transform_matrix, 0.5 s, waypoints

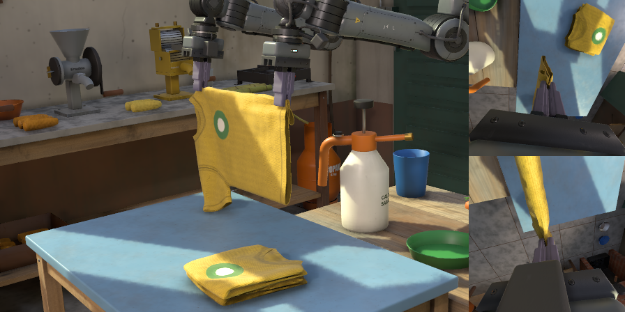R 527 -247 1084, 17 1 -99, 98 7 17, 4. L 501 87 1083, 16 1 -99, 98 7 16, 4. Base. Camera 1320 1324 1337, -47 -85 -24, -86 50 -6
right matrix: -0.074 0.983 0.165 0.527 0.997 0.074 0.011 -0.247 -0.001 0.166 -0.986 1.084; gripper: 0.004
left matrix: -0.073 0.985 0.156 0.501 0.997 0.072 0.011 0.087 0.000 0.157 -0.988 1.083; gripper: 0.004
base: 0.000 0.000 0.000

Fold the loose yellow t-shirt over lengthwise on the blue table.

right matrix: -0.075 0.973 0.219 0.471 0.997 0.073 0.016 -0.252 0.000 0.220 -0.976 1.102; gripper: 0.006
left matrix: -0.073 0.974 0.213 0.445 0.997 0.072 0.016 0.082 0.000 0.214 -0.977 1.102; gripper: 0.006
